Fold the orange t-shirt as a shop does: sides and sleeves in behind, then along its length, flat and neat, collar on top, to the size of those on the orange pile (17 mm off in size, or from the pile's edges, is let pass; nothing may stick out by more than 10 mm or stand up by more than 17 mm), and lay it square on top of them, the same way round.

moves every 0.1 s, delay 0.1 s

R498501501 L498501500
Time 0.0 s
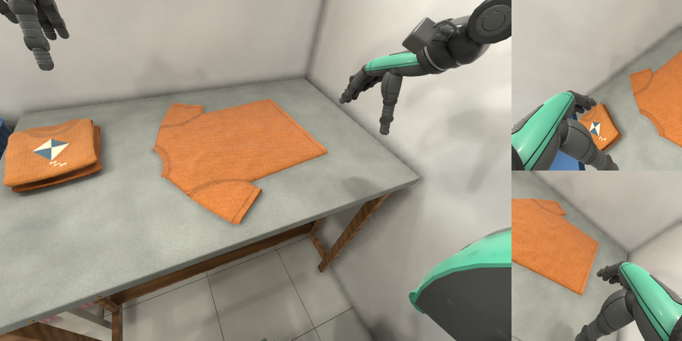C547 R558560351499600500460500592096t515488623i521606624m504606625r487607622l472604602e613500260 L431532336500600500540500408096t515512623i521394624m504394625r488393622l472396602e393521251 E476537

E510501
E533502
L500501500 E560503
E573504
E564503
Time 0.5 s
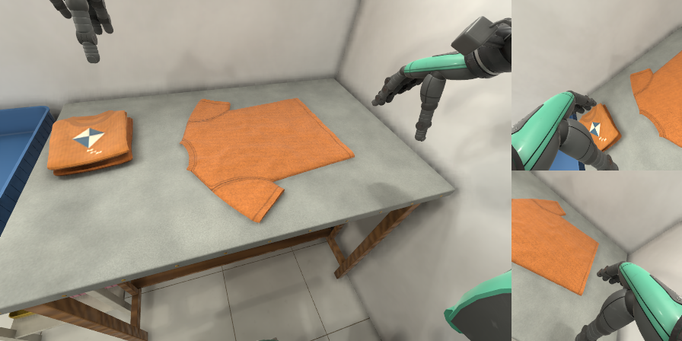C548 R581560338499600500478500598096t515488623i521606624m504606625r487607622l472604602e617499238 L453532347500600500522501402096t515512623i521394624m504394625r488393622l472396602e399521271 E487537

hold
hold
hold
hold
hold
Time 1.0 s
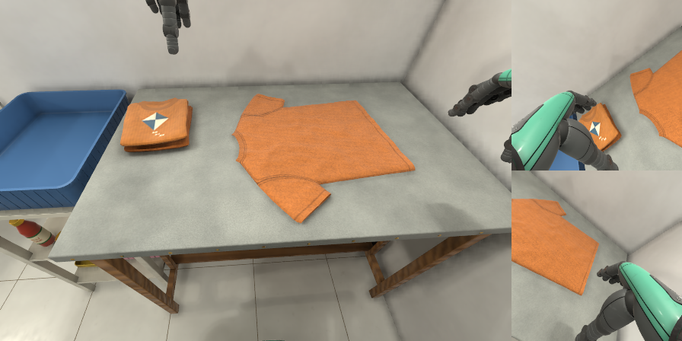C549 R594560326499600500491500600096t515488623i521606624m504606625r487607622l472604602e617499222 L468532352500600500508500400096t515512623i521394624m504394625r488393622l472396602e405521284 E495538

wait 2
E496507
E483527
E468550
E461561
E468550
hold
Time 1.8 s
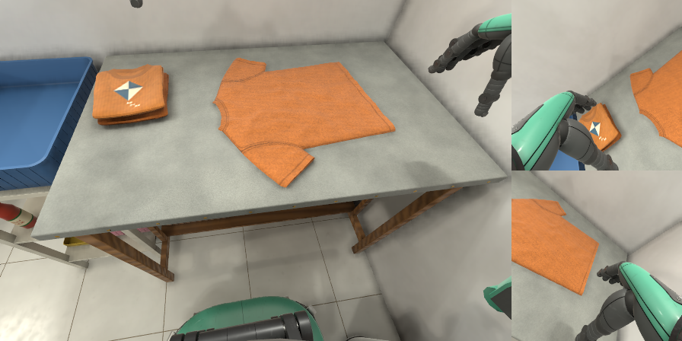C560 R582557340499600500479500598096t515488623i521606624m504606625r487607622l472604602e617496239 L454529350500600500520500402096t515512623i521394624m504394625r488393622l472396602e399517275 E488549

hold
hold
hold
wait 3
B502500499
B509500495
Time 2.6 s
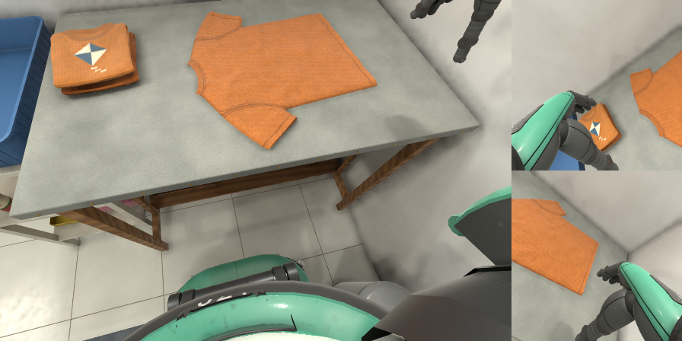C564 R577556344499600500475500597096t515488623i521606624m504606625r487607622l472604602e616495245 L449528349500600500525500403096t515512623i521394624m504394625r488393622l472396602e397516272 E486553

B517500491
B525501487
B531501483
B536501479
B538500479
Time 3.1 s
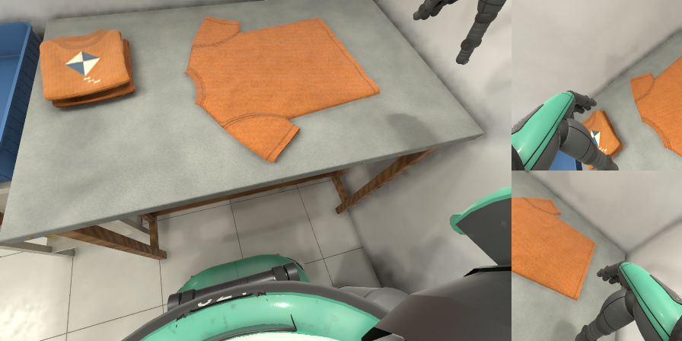C564 R579556343500600499475500597096t515488623i521606624m504606625r487607622l472604602e619495242 L451528348500600500525500403096t515512623i521394624m504394625r488393622l472396602e401515272 E486553

B537499480
B535499482
B531499485
R502499495 B526499487
B519498491
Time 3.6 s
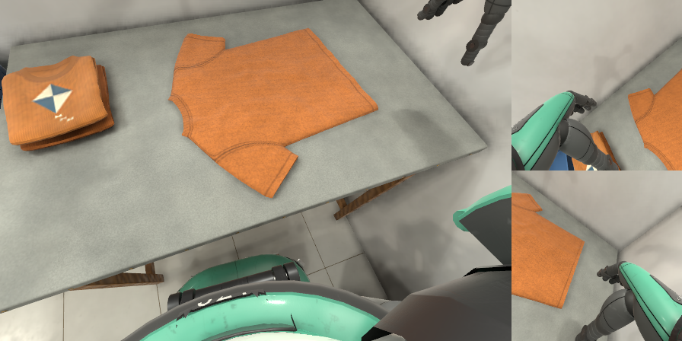C564 R580556341499600500475500597096t515488623i521606624m504606625r487607622l472604602e619494237 L451528346500600500525500403096t515512623i521394624m504394625r488393622l472396602e401515269 E486553

B512499495
hold
hold
hold
hold
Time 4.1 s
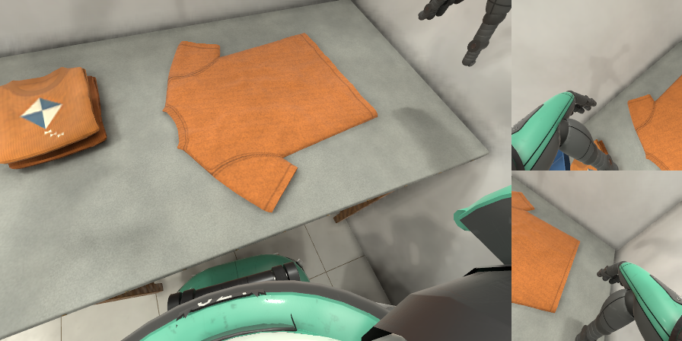C564 R580555341499600500475500597096t515488623i521606624m504606625r487607622l472604602e619494237 L452527346500600500525500403096t515512623i521394624m504394625r488393622l472396602e401515267 E486553

hold
hold
hold
hold
hold
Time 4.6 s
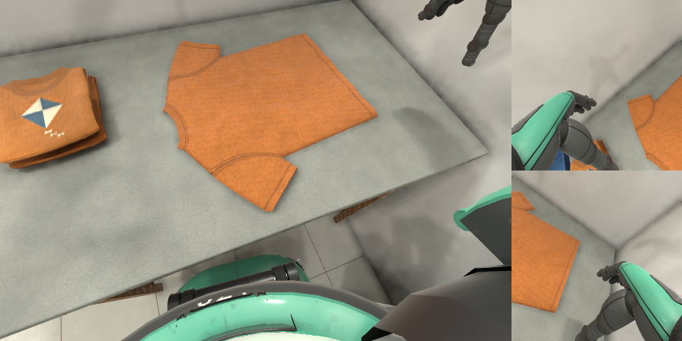C564 R580555341499600500475500597096t515488623i521606624m504606625r487607622l472604602e619494237 L451528346500600500525500403096t515512623i521394624m504394625r488393622l472396602e401515267 E486553

hold
R497502503t500504501i500496501m500496500r500496500l500497502 L502505503500499500500t500496501i500504501m500504500r500505500l500503502
R493502508500499500500t500510501i500490501m500490500r500490500l500493504 L503508507t500490501i500510501m500510500r500510500l500507504
R490503512500498500500t500511501i500488501m500488500r500488500l500491504 L505512510500498500500t500490501i500512501m500512500r500512500l500509504
R489503515500498500500t500512500i500488500m500488500r500488500l501491504 L505514512t500488500i500512500m500512500r500512500l501509504
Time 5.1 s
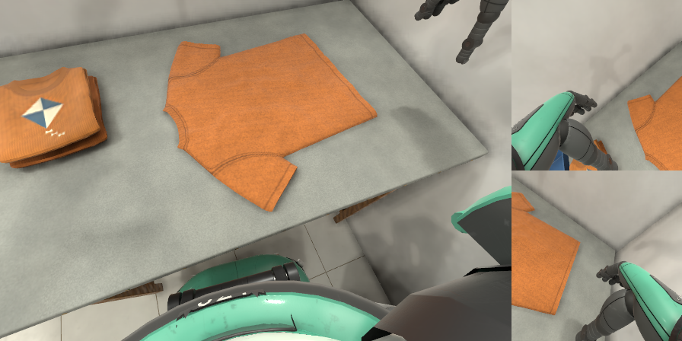C564 R578556344499600500474500597089t515495624i521598626m504599625r488600622l472600605e620496242 L452529348500600500526500403089t515505624i521402626m504401625r488401622l472400605e403516269 E486553

R486505517500498500500t500512500i500489500m500488500r500488500l501492503 L506516513500498500500t500488500i500511500m500512500r500512500l501508503
R485506518501497500500t500512500i500489500m500488500r500488500l500491502 L507517515500497500500t500488500i500511500m500512500r500512500l500509502
R484507518501497500500t500513500i500489500m500488500r500488500l500487501e500518539 L508519516501497500500t500487500i500511500m500512500r500512500l500512501
R484508519t500512500i500489500m500488500r500488500l500486500e496515540 L508521517501497500500t500488500i500511500m500512500r500512500l500514500
R483509521500498500500t500510500i500494500m500490500r500494500l500494500e492510541 L507523517500497500500t500490500i500506500m500510500r500506500l500511500
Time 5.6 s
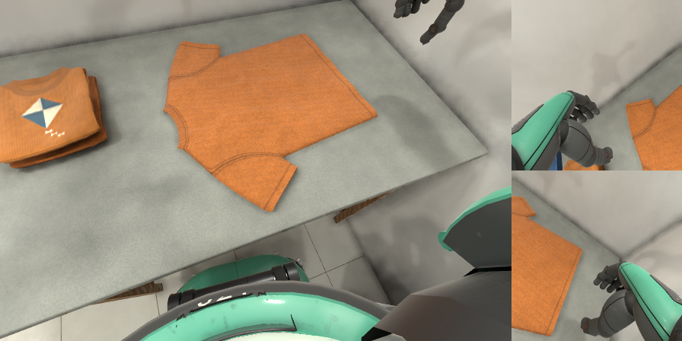C564 R569559354500600499470501595052t515513624i521580626m504581625r488580622l473582609e621502257 L456538357500600500530500405052t515487624i521420626m504420625r488420622l473417609e408519274 E486553

R482511523501497500500t500502500i500494500m500495500r500495500l500495500 L506524518500497500500t500498500i500505500m500505500r500505500l500506500
R480513524501496501500t500502500m500497500r500497500 L507525518501497500500t500498500i500504500m500503500r500503500
R478514524501496501500t500502500r500497500 L507527517501497500500t500498500i500503500r500503500
R477515524501497500500t501515497i500493498m500495499 L506528516501497500500t501485497i500508498m500505499
R478516524501497500500t500502500i500498500m500499500 L506528516500497500500t500499500i500501500m500501500
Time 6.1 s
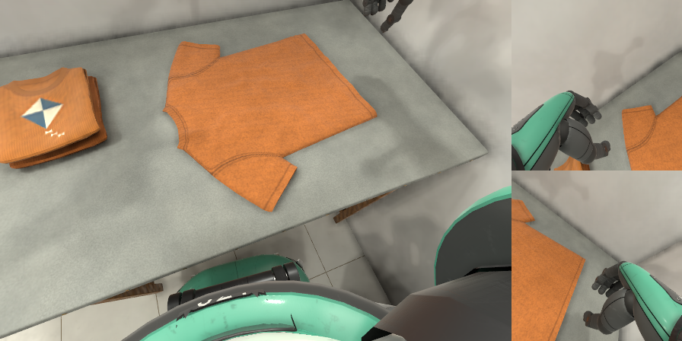C564 R559565369500600499465501594036t515521624i521572626m504572625r488573622l473575609e612499274 L459552367500600500536500407037t515480624i521428626m504428625r488427622l473425609e416524278 E486553

R478517523501497500500i500501500 L505529516500498500500t500501500i500499500m500499500
R479518523501497500500 L505529515501498500500t499506501e521510509
R479519522501497500500m500501500 L504529514501497500500m500499500
R480519521501497500500 L504528513
R481518520501497500500 L503529511500498500500
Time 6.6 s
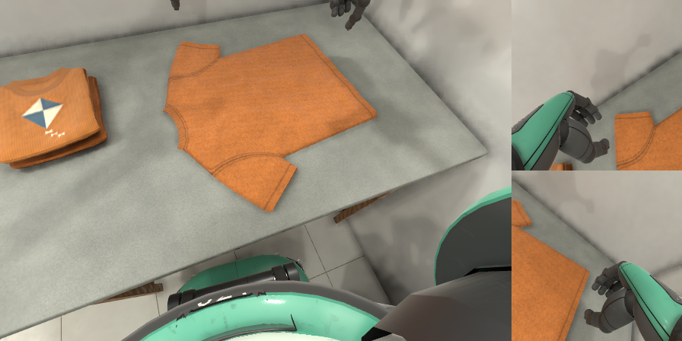C564 R549574382500600499461501592034t515522624i521572625m504572625r488573622l473575609e599499290 L462567377500600500540500408035t515478624i521428625m504428625r488427622l473425609e424529282 E486553

R482518518 L502527510501498500500
R484517517501498501500 L502527509501498500500
R485516516501498501500 L502525508500498500500
R487517514501498500500 L501524506
R488518512 L501523504501499500500
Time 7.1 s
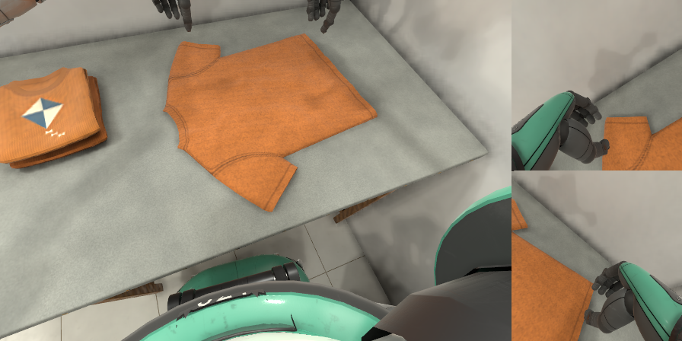C564 R540584393500600499457500590035t515522624i521572625m504572625r488573622l473575609e589505300 L463581383500600499543499410035t515478624i521428625m504428625r488427622l473425609e433535284 E486553

R490517510500499500500 L500521503
R491515508 L500518502500499500500
R493513506501499500500 L500516500500499500500
R495511504 L500512499
R497506501 L500506498
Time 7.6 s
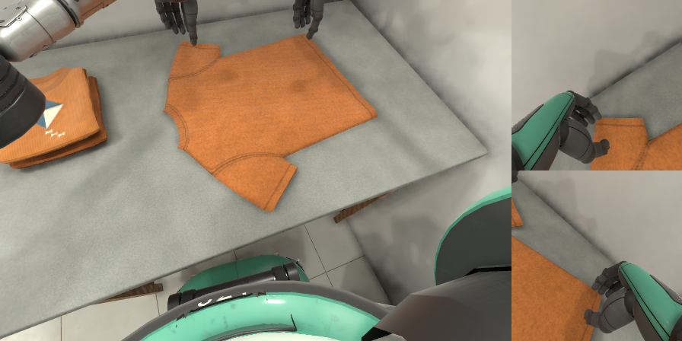C564 R535592399500600499455500590035t515522624i521572625m504572625r488573622l473575609e582512305 L463592386500600499545499410035t515478624i521428625m504428625r488427622l473425609e438539284 E486553

hold
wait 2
R500500497
hold
R500500498 L499501496
R500501499 L498502497
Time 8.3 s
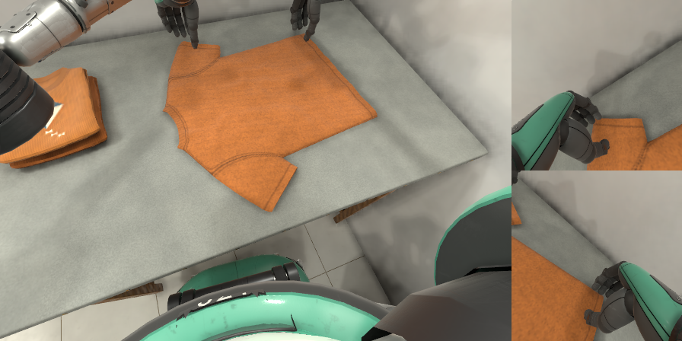C564 R535593400500600500455500590035t515522624i521572625m504572625r488573622l473575609e582512305 L463593387500600500545500410035t515478624i521428625m504428625r488427622l473425609e438539284 E486553

R500503499 L498504497
R500505500 L498505497
R499505501 L498505498
R499506500 L498505498
R500507500 L499506496
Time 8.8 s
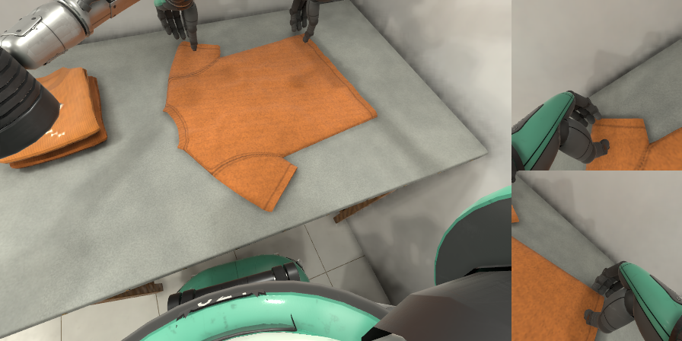C564 R535595401500600500455500590035t515522624i521572625m504572625r488573622l473575609e580515307 L462595388500600500545500410035t515478624i521428625m504428625r488427622l473425609e440540284 E486553

R500507499 L499507495
R500507497 L499507495
R500506497 L499506495
R500505497 L500505495
R500504497 L500504495
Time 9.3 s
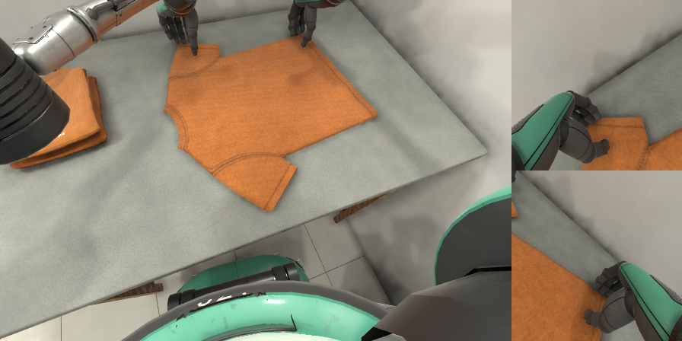C564 R534599402500600500455500590035t515522624i521572625m504572625r488573622l473575609e579517307 L462599388500600500545500410035t515478624i521428625m504428625r488427622l473425609e441542284 E486553

L499503495
hold
R500500497 L500499494
hold
hold
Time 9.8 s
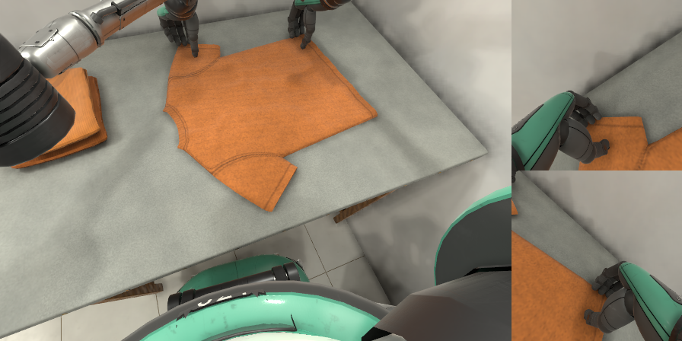C564 R534600402500600500455500590035t515522624i521572625m504572625r488573622l473575609e579517308 L462600388500600500545500410035t515479624i521428625m504428625r488427622l473425609e441542284 E486553

hold
Rt500499500
R501500496 L500500494
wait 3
R500501497 L499501495
R500502497 L499502495
R500503497t500498500 L500503494
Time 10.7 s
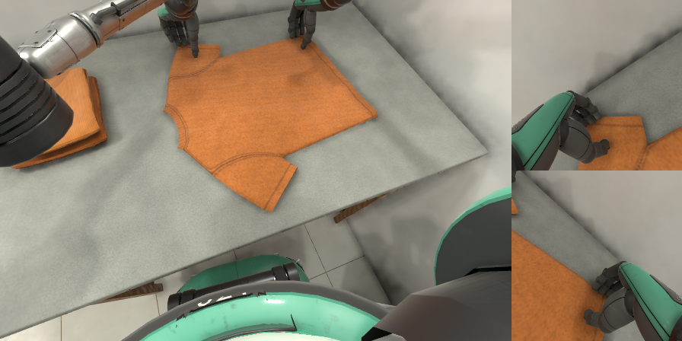C564 R535600401500600500455500590035t515522624i521572625m504572625r488573622l473575609e579517307 L462600388500600500545500410035t515479624i521428625m504428625r488427622l473425609e441542284 E486553

L500504494
R500503497
Li500500501
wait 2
R501503496t500501500i500498500m500498500r500497500l500497500 L500503494t500498500i500503500m500502500r500503500l500503500
R501502495t500503500i500496500m500495500r500495500l500495500 L500502493t500495500i500507499m500504500r500505500l500505500
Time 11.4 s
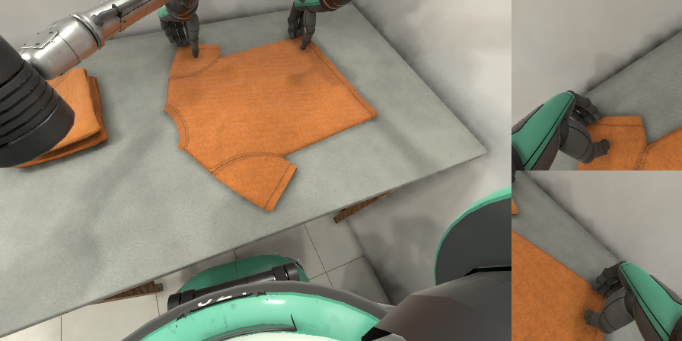C564 R535600401500600500455500590034t515523624i521572625m504572625r488572622l473574609e579517308 L462600388500600501545500410035t515478624i521428626m504428625r488428622l473426609e441542285 E486553

R502502495t500503500i500496500r500495500l500495500 L501502492m500505500r500505500l500505500
R502502495t500503501i500495500m500495500r500495500l500495500 L501502492t500496500m500505500r500505500l500505500
R502502494i500495500m500495500r500495500l500495500 L501502492t500496500i500505500m500505500r500505500l500505500
R502502494t500503500i500495500m500495500r500495500l500495500 L501502493i500504500m500505500r500505500l500505500
R501502495t500504500i500495500m500495500r500495500l500495500 L501502493t500497500i500504500m500505500r500505500l500505500
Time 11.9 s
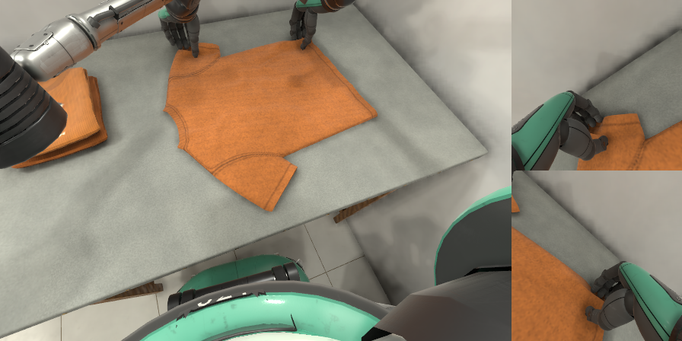C564 R535600400500600500456500590021t515529624i521565625m504564625r488564622l472566609e581516307 L463600387500600500545500410022t515472624i521435626m504436625r488436622l472434609e439543284 E486553

R501502495t500503500i500495500m500495500r500495500l500495500 L501502493t500496500i500506500m500505500r500505500l500505500
R502502494i500495500m500495500r500495500l500495500 L502502493m500505500r500505500l500505500
R502502494t500503500i500494500m500495500r500495500l500495500 L501502493t500496500i500506500m500505500r500505500l500505500e509498502
R502502495t500503501i500494500m500495500r500494500l500495500 L501503493t500496500i500507499m500505500r500505500l500505500
R501502495i500494500m500495500r500494500l500495500 L501503493t500496500i500502499m500505500r500505500l500505500
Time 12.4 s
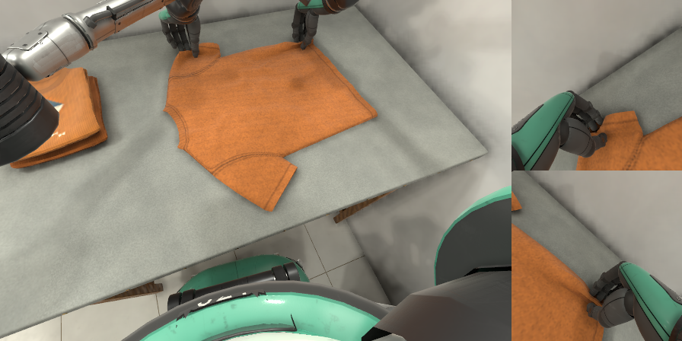C564 R536600399500600500456500590009t516534624i521558626m504557626r488556622l472558609e582515306 L463600385500600500545500410010t516466624i521440626m504443625r488444622l472442609e437542284 E486553

R501502495t499504500i500493499m500494499r500494500l500495500 Lt499496500m500505500r500505500l500505500
Rt499505500i500492499m500494500r500494500l500495500 Lt499496500m500505500r500506500l500505500
Rt500505500i500492499m500494500r500495500l500495500 Lt499496500m500506500r500506500l500505500
Rt500506500i500492498m500494500l501495500 Lt500495500m500506499l501504500
Rt500504499i500495499m500498499 Lt500494500m500505499
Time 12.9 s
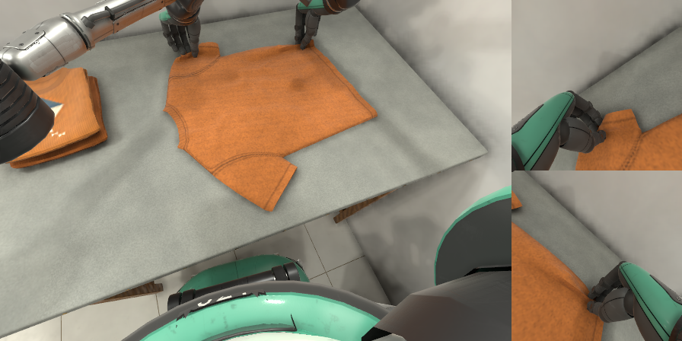C564 R536600398500600500456500590000t515536626i522551626m504551627r487548622l472550609e582515306 L464600385500600500544500410002t515462625i521441625m504450626r488452622l472450609e437542284 E486553

Rt502522492i498487495m501493496 Lt500493499m500502499
Rt504538481i497479490m501489493 Lt500494499r500498500l500499500
Rt507548471i496472485m501485492 Lt502480492i500509497m501507497r500499500
Rt507547471 Lt504465482i499517493m501511494
Lt506456472i499522490m501515492
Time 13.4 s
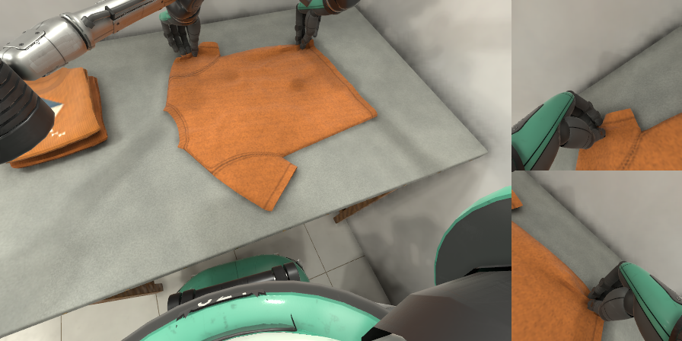C564 R536600398500600500456500590000t516539625i522551626m504549626r488547622l473549609e582515306 L464600385500600500544500410000t516457624i521443624m504449626r488452622l473450609e437542284 E486553

Lt506458473
hold
Lt506459473
hold
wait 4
R501501497 L502500495501500500500
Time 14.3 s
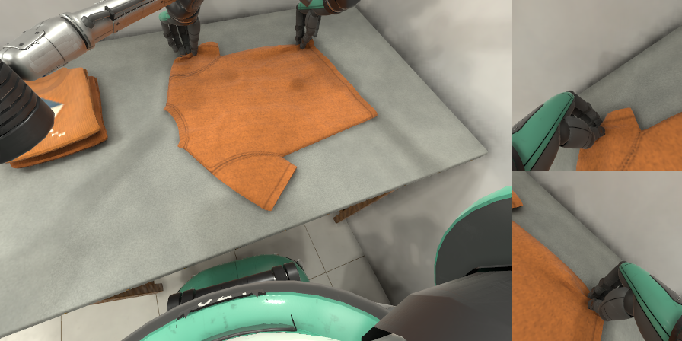C564 R536600398500600500456500590000t516539625i522551626m505549626r488547622l473549609e582515306 L464600385500600500545500410000t516456624i519443624m505449626r488452622l473450609e437542284 E486553

R501500496501499500500 L502497494501500501500
R501498495502499501500 L502494494502500501500
R501496495503500501500 L502491493502500501500
R501494494503500501500 L503489492503500501500
R501493495503500501500 L502489492503500501500
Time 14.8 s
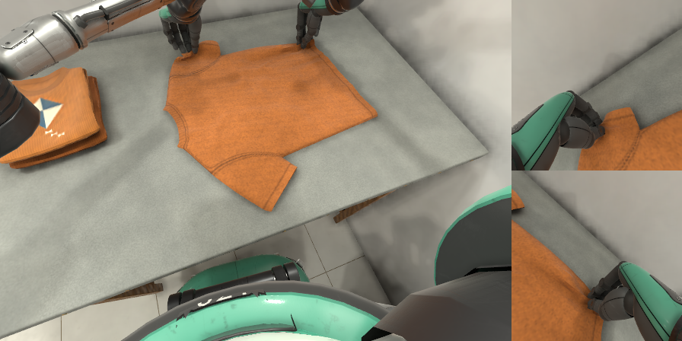C564 R537599397498600503455496589000t516539625i522551626m505549626r488547622l473549609e584513304 L465597383498600504545504411000t517456624i519442625m505450626r488452622l473450609e432541283 E486553

R501495495503500501500 L502489493503500501500
R501495495503500501500 L503490493502500501500
R501495495502500501500 L503492494502500501500
R501496496501500501500 L502494495501500501500
R500498497
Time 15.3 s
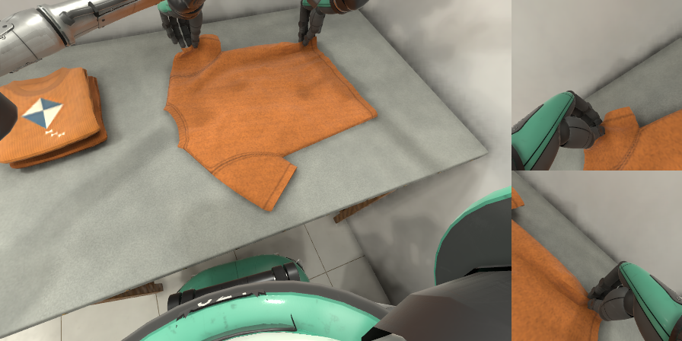C564 R537596396496600507455492589000t516539625i522551626m505549626r488547622l473549609e587510303 L466592381496600508544509411000t517456624i518442625m505450626r488452622l473450609e429540283 E486553

hold
hold
hold
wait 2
R500499496502500500500 L501497495501500501500
R501498495503500501500 L502493493502500501500
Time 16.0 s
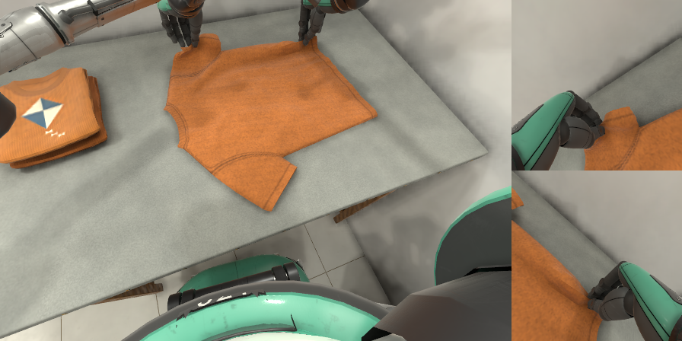C564 R537596396496600508455491589000t516539625i522551626m505549626r488547622l473549609e587510302 L466591380496600508544509411000t517456624i518442625m505450626r488452622l473450609e429539282 E486553

R501497494503500501500 L504490491503500501500
R501497493503500501500 L505489489503500501500
R501497492503500502500e494498502 L505489488504500502500e503500502
R501497492504500502500e493496502 L506488487504500502500e498495500
R500497492505500502500 L507488485504500502500
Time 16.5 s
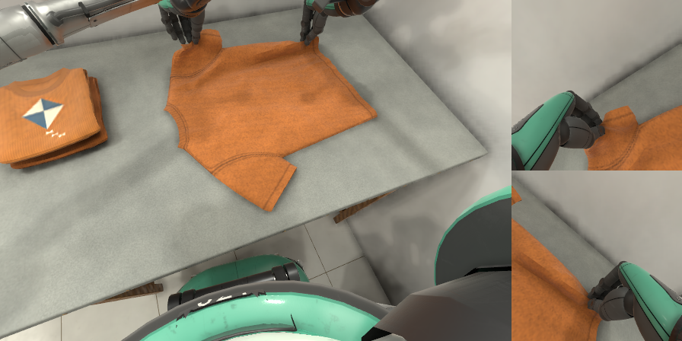C564 R538594395492599514455484588000t516539625i522551626m505549626r488547622l473549609e587505301 L469585376493599515544516412000t517456624i518442625m505450626r488452622l473450609e425538281 E486553

R500499490504500502500 L507489483504500502500
R498498489504499502500 L509489482504500502500
R501499489505500502500e481490504 L510491480504500503500l500501500
R503498490506501503500e490497503 L510492478505500503500
R503499491506501503500e504506501 L511493477505500502500
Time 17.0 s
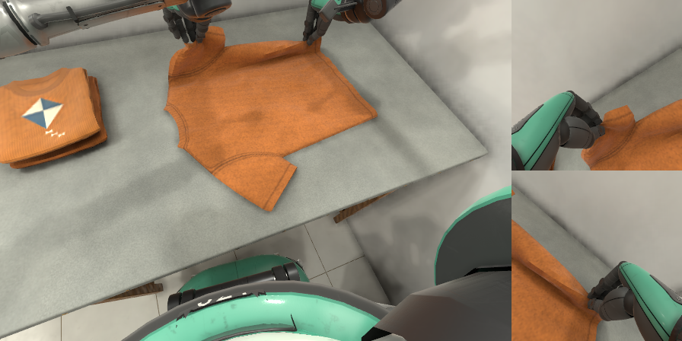C564 R540593392488597523457474586000t516539625i522550626m505549626r488547622l473549609e580495300 L473579366489597523543526414000t517456624i518442625m505450626r488452622l472450609e421535280 E486553

R504500491505500502500e508509501 L512495476504500502500t505460474
R504499491505500502500e506507501 L512496477504500503500
R503499491505500503500 L511499478504500503500
R503501490505500503500 L511501478505500503500m500515491
R504501491505500502500e506510503 L510504479505500502500i501523489e504503501
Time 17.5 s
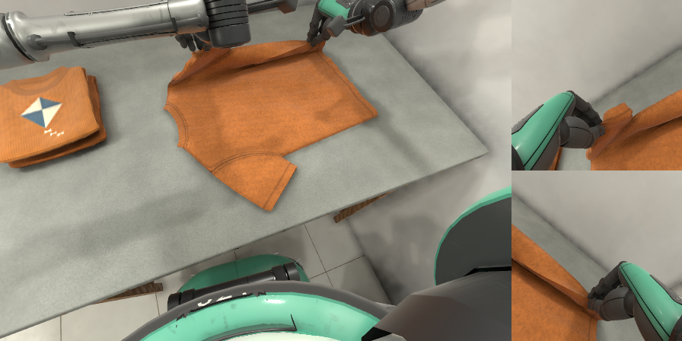C564 R541592388484593532459464584000t516539625i522550626m505549626r488547622l473549609e584494297 L479577355484594532542535416000t517455624i518442625m505450626r488452622l473450609e420536280 E486553

R503501492505500502500e509511502 L510506480504500502500e505503501
R503501492504500502500e509513502 L509507481503500502500e506505501
R503502492504500502500 L509508482503500502500m500514492e507506502
R503502493504500502500 L508509485503500502500r500501500
R502502494503500502500e508513502 L506508487503500502500
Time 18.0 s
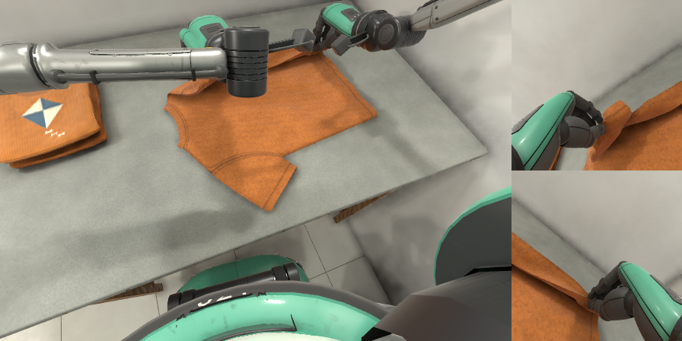C564 R543593385481590539460456581000t516539625i522550626m505549626r488547622l473549609e589497296 L483581346481591538541542419000t520454623i523440625m505455624r488452622l473450609e422537281 E486553

R502502495503499502500e510516502 L505507488503500502500t502461474
R502502496e508514502 L505506490m500504498
R501501496e501509504 L503504494
Re497507506 Lt503466476
hold
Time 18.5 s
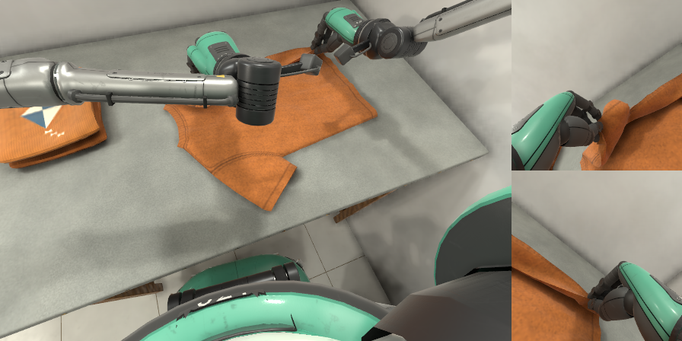C564 R543594384479588541460453579000t515539625i522550626m505549626r488547622l473549609e594500294 L485583343480589540540545420000t517448621i523438626m505464619r488453622l473450609e423539281 E486553

hold
hold
hold
L500500499501500500500
hold
hold
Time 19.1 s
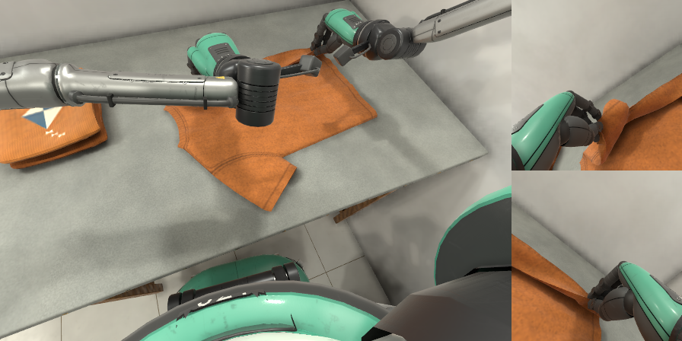C564 R543594384479589541460453579000t515539625i522550626m505549626r488547622l473549609e594500294 L485583343480589541540546420000t517448621i523438626m505464619r488453622l473450609e423539281 E486553

hold
R501500498501501500500 L502502496
R501501497502501501500 L503504492501501500500
R501501496502500501500 L505506489501502501500
R502502496502500501500 L505506488502502501500
R502502496502500501500 L506507488502502501500
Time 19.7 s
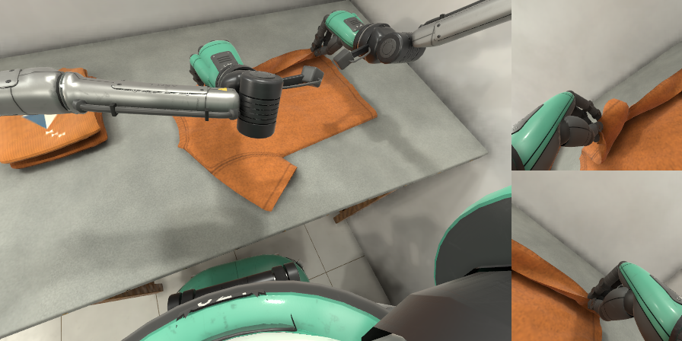C564 R544594383478587544461451578000t515539625i522550626m505549626r488547622l473549609e595501294 L487585339480588543538547420000t517448621i523438626m505464619r488453622l473450609e424540281 E486553

R502502495503500501500 L506509487502502501500
R502502496503500501500 L506511486502502501500
R502503496503500502500 L506511486502502501500
R501502496503500502500 L506511487502502501500
R501503496503500501500 L506512488502502501500
